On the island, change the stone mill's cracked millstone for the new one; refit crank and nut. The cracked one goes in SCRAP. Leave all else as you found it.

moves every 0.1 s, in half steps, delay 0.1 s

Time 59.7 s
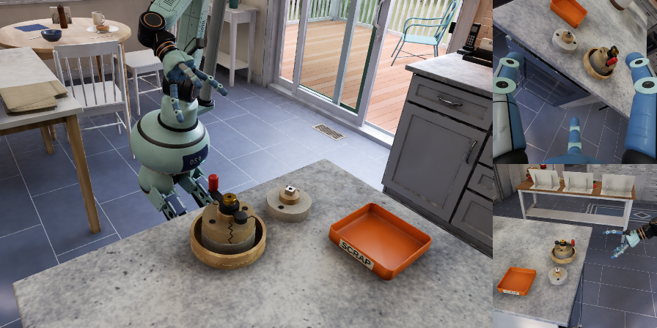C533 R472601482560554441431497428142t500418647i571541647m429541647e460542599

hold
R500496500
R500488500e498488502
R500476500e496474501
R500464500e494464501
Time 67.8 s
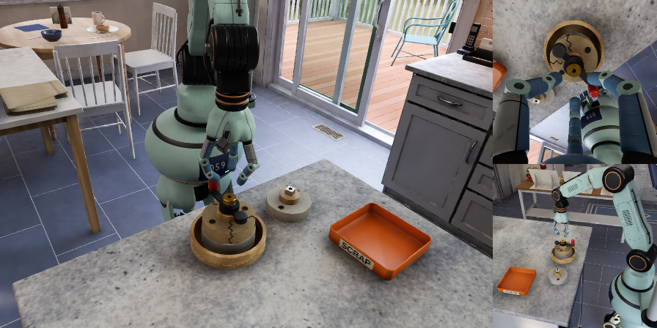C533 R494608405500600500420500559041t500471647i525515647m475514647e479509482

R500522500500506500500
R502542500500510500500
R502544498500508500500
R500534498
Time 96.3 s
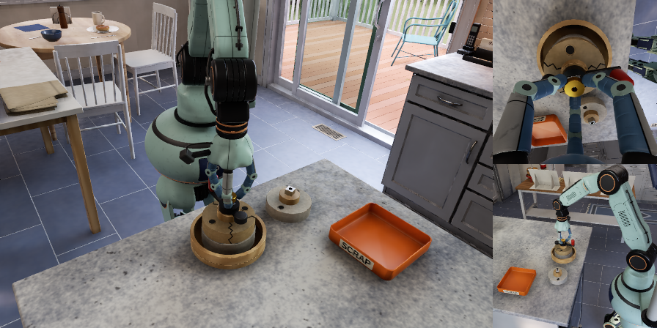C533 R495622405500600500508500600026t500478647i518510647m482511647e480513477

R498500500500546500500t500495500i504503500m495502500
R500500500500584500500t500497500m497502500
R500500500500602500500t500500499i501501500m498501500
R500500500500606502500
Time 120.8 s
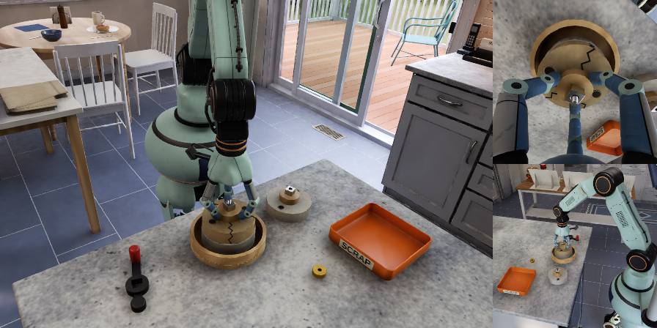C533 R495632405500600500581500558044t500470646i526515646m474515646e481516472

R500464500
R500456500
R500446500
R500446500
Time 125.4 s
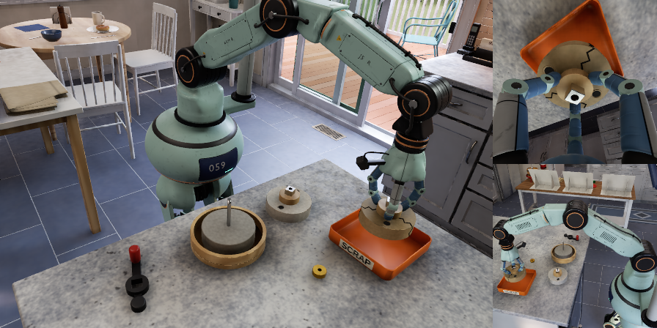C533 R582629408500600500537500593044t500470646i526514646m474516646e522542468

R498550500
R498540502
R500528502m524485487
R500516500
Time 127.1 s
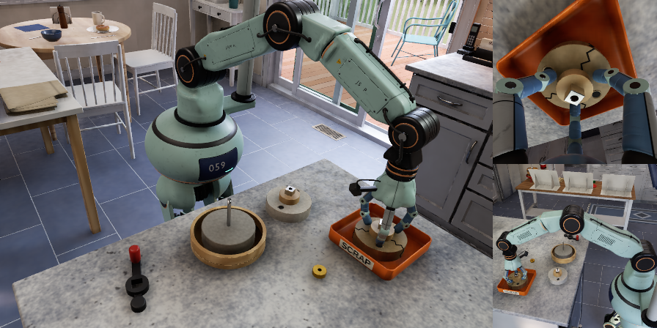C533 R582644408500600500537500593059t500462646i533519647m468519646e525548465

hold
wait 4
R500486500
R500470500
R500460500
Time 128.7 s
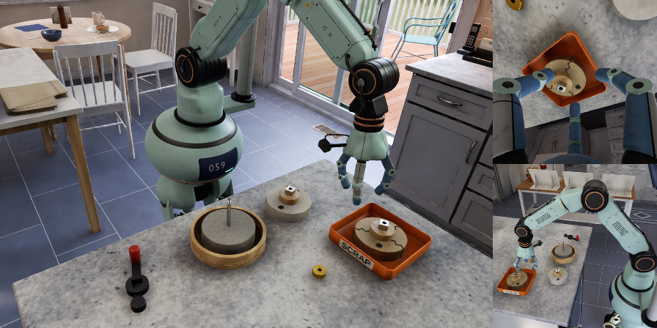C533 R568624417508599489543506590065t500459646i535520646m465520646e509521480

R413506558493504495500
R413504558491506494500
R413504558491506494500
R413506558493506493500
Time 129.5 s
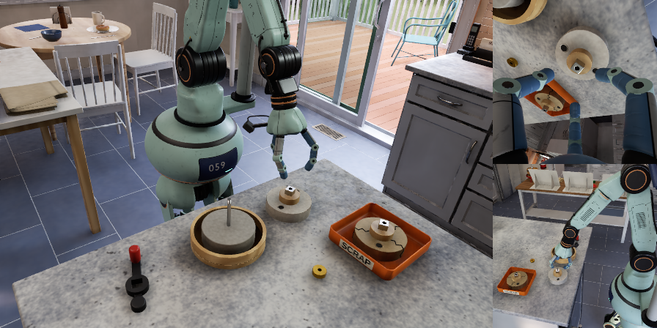C533 R530626442519595474551513585065t500459646i535520646m465520646e484502503

hold
hold
hold
R505508495507500505500
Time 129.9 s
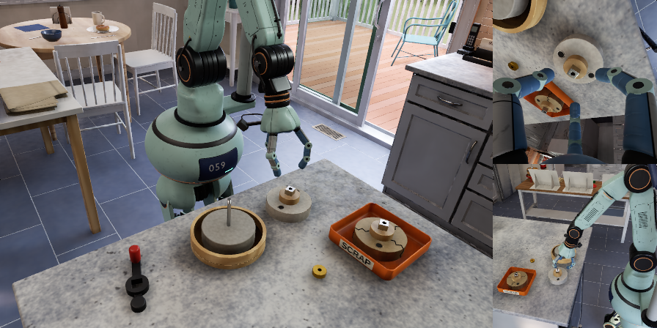C533 R527626443519595474552513585065t500459646i535520646m465520646e481501506

R510516490515500509500
R516526483522500514500
R516530481525500517500
R516530481525500519500
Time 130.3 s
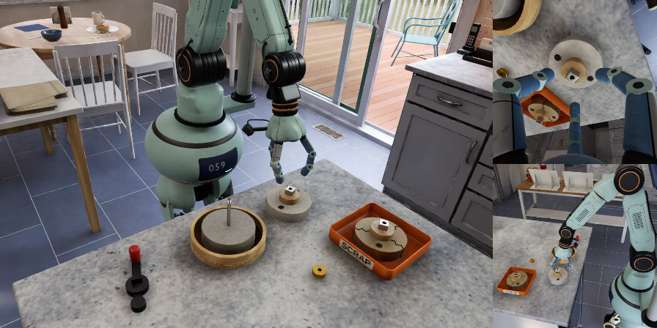C533 R529630442513598483551508586065t500459646i535520646m465520646e486504499

R516528483521500516500
R511528488514500511500
R505530495507500505500
R502528498
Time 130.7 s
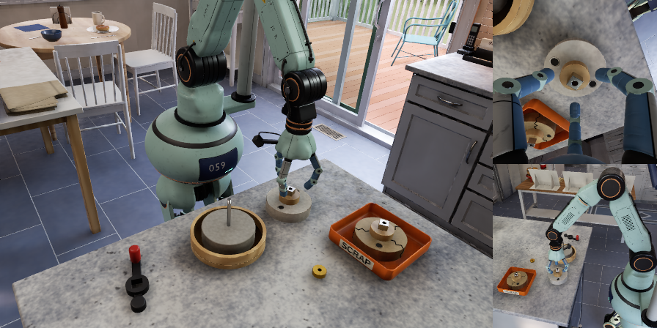C533 R532637438500600499550501586065t500459646i535520646m465520646e495511487

R500528500
R500526500
R500524500
R500514500
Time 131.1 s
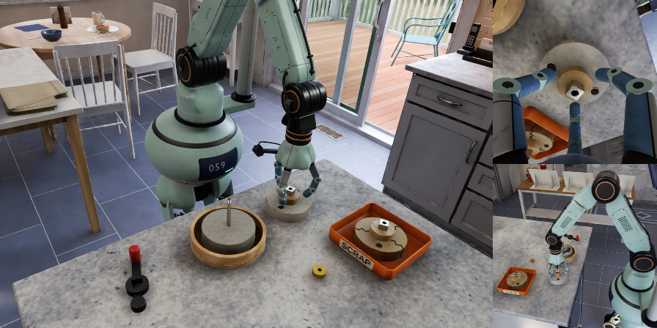C533 R532643438500600500550500586065t500459646i535520646m465520646e498514483

hold
hold
Rt500504500i496498500m504498500
hold
Rt500504500i496498500
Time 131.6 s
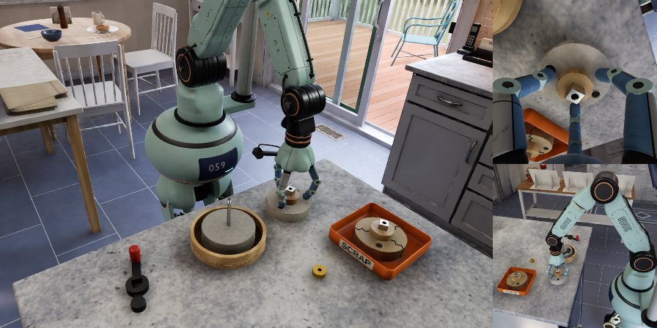C533 R532644438500600500550500586065t500460646i535520646m465520646e499515483

Rt500504500i496497500m503498500
Rt500504500i496497500m503498500
Rt500504500i496498500m503498500
Rt500504500i496498500m503498500
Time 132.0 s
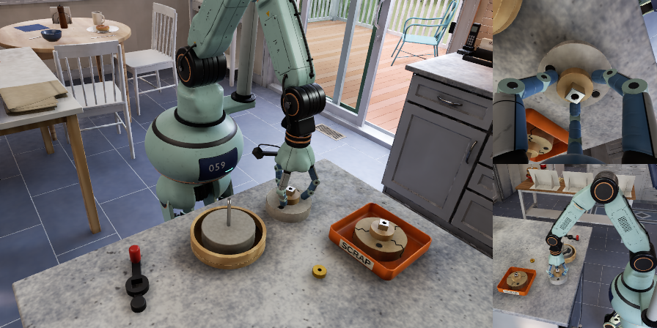C533 R532644438500600500550500586055t500465646i530517646m469518646e499514483

Rt500504500i496498500m503498500
Rt500499500i501500500m503498500
Ri501500500m503498501
Rt500508498i490494497m508495498
Rt500517495i479488491m518489492
Rt500523491i471484485m526485486
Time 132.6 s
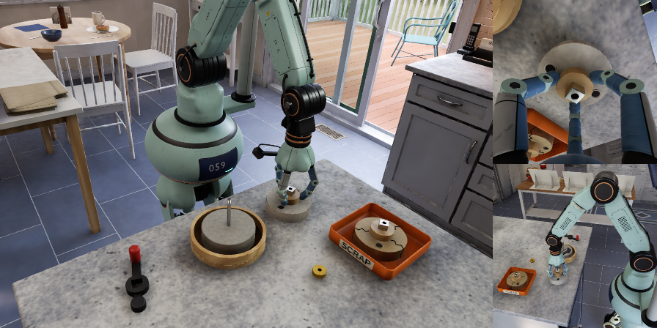C533 R532644438500600500550500586048t500468646i528516647m473515647e499514483

R500498500
R500486500i473484486
R500468500
R500442500
R500418500
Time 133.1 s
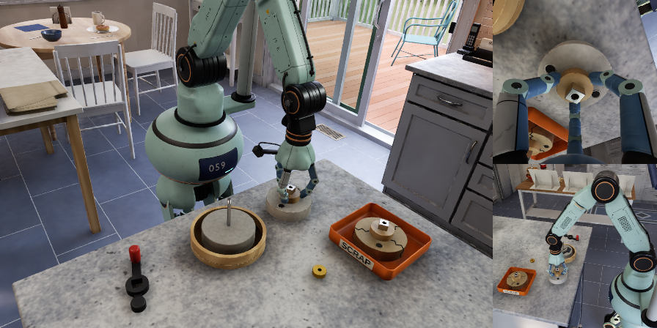C533 R532642438500600500550500586044t500470646i526515646m474515646e498513484

R500418500
R500434500
R500462500502500500500
hold
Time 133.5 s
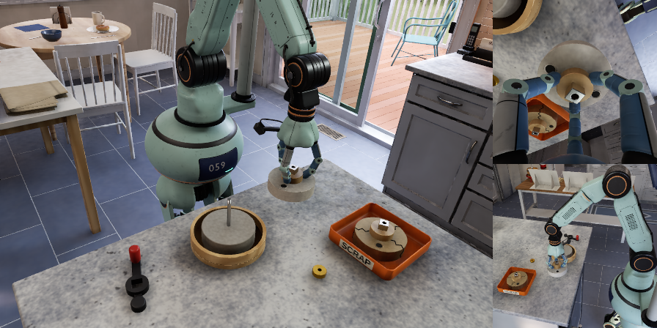C533 R532627438500600499550501586044t500470646i526515646m474515646e492508492

hold
hold
R493474496500504500500
R484452487500510500500
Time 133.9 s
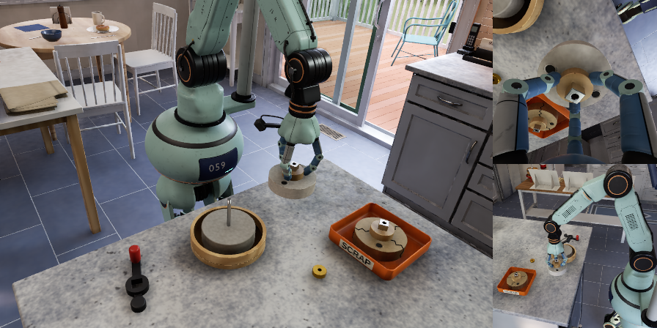C533 R532625438500600500550500586044t500470646i526515646m474515646e492508492

R469438473500516500500
R454438462500522500500
R444448452500522500500
R436462442500522500500
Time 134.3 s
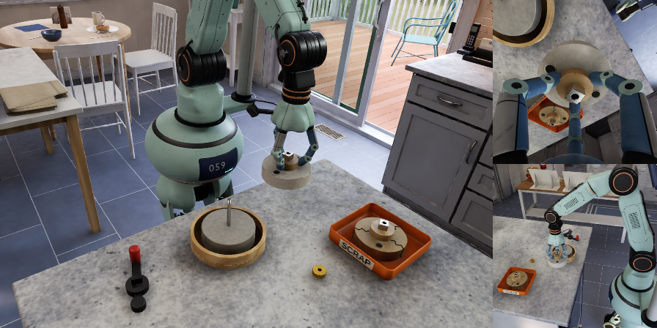C533 R526614433500600500560500580044t500470646i526515646m474515646e486505495

R431472437500522500500
R428478439500520502500
R428482439500520502500
R428484439498522502500
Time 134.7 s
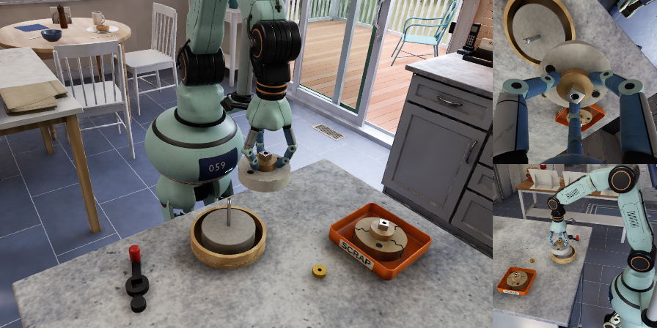C533 R511608420500600501572499569044t500470646i526515646m474515646e482506491

R432488442498520502500
R439496447500518500500
R462510466500512500500m526487486
R486522487
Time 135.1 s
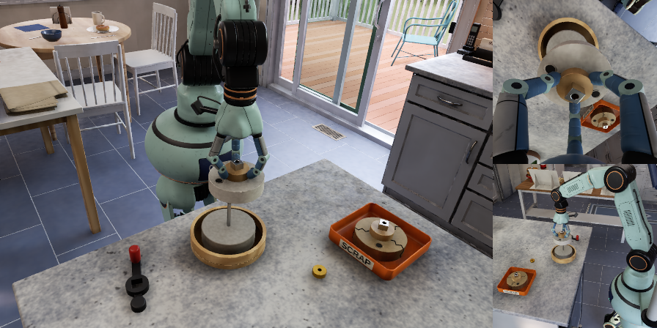C533 R497607407501600501582499557044t500470646i526515646m474515646e479509484

R498514500
R501502504
hold
hold
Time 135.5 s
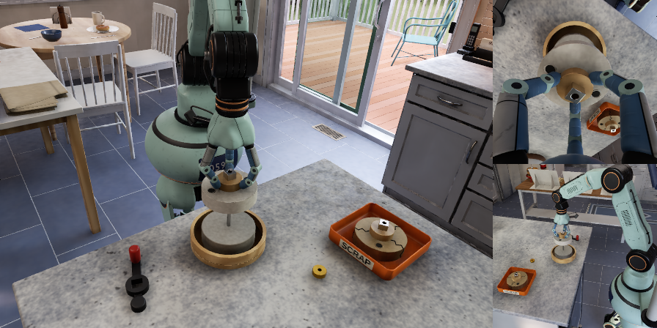C533 R495611405500600500583499556044t500470646i526515646m475515646e479510481

R500498500
R500504498
R500506500
R500506500
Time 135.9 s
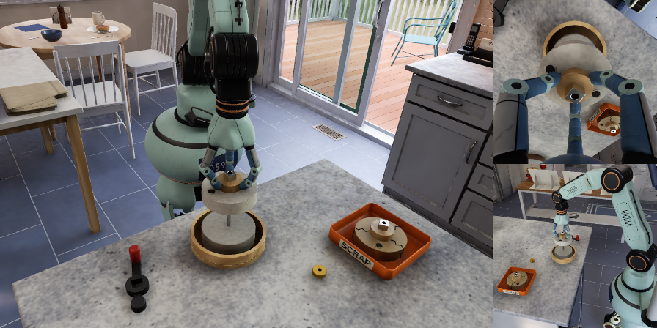C533 R495612405500600500583500556044t500470646i526515646m475515646e479510481

R500504500
R500504500
R500504502
R500504502
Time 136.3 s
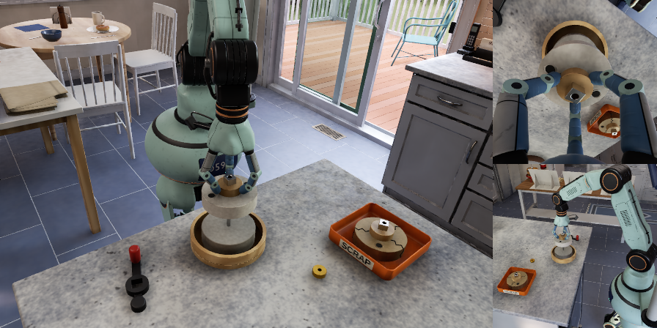C533 R495614404500600500583500556044t500470646i526515646m475515646e479511480

hold
hold
Ri473485486m525486487
hold
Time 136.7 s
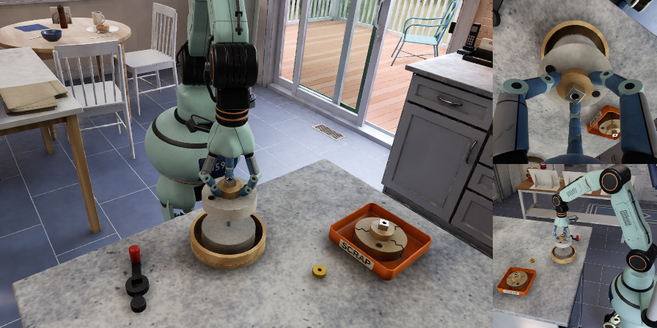C533 R495616405500600500583500556044t500470646i526515646m475515646e479511479

R500498500
R500510500
R500522502
R500530502
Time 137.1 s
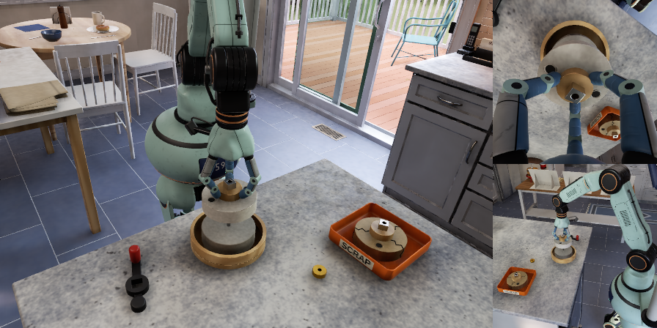C533 R495617405500600500583500556044t500470646i526515646m474515646e479511478

R500530500
R500530500
R500530502
R500524502
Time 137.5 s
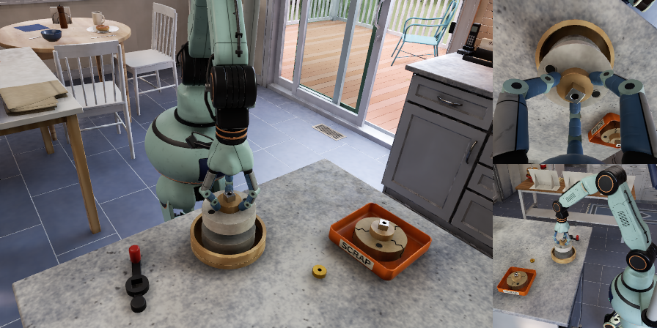C533 R495626405500600500583500556044t500470646i526515646m474515646e480514475

R500518500
R500512500
R500508500
R500502502
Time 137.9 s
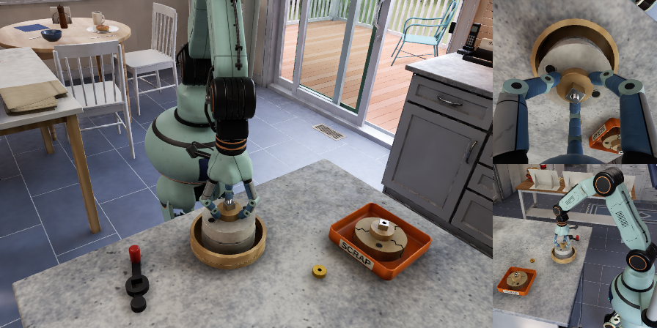C533 R495631405500600500583500556044t500470646i526515646m474515646e481515472

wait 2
R500502502t500511497i485492495m513493495
Rt500499500i499500500m501500500
Rt500498500i502501500m498501500
Rt500496500i504502500m497502500
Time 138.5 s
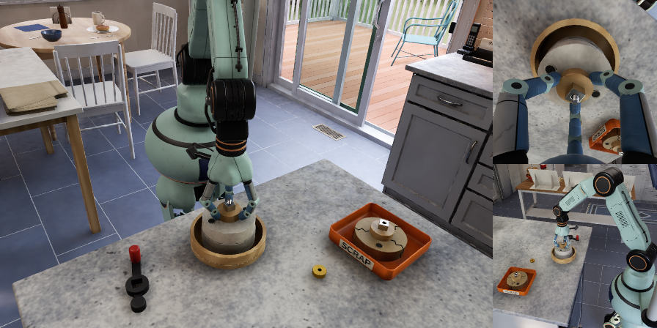C533 R495631405500600500583500556045t500470646i526516646m474515646e481516472

Rt500493500i507504500m494504500
R500500500t500493500m493504500
Rt500496500i504502500m495502500
Rm498501500
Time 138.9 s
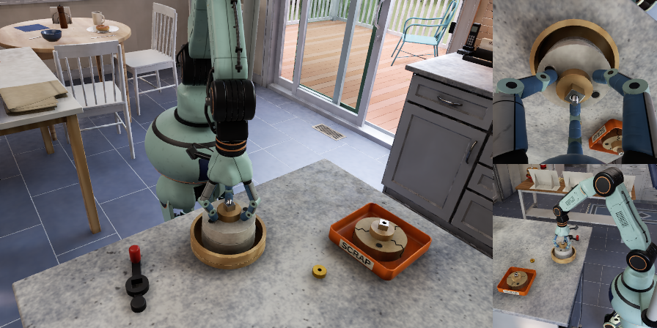C533 R495631405500600500583500556059t500462646i532519647m468519646e481516472

hold
hold
R500486500
R500472500
R500462500498502500500
